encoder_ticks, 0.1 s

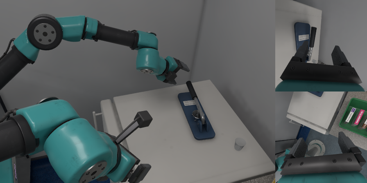R joints -13 -6 118 -8 37 170, 481 -264 370, 52 32 -79, 42 -90 -9, 94. L joints -6 50 64 120 -21 125, 881 150 181, 81 3 -59, 58 -17 79, 70. Camera 369 -583 871, 30 68 -67, 92 -40 1
1895,1984,3387,1951,2474,3978,94,1982,2617,2773,3415,1809,3469,70

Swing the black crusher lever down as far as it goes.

done
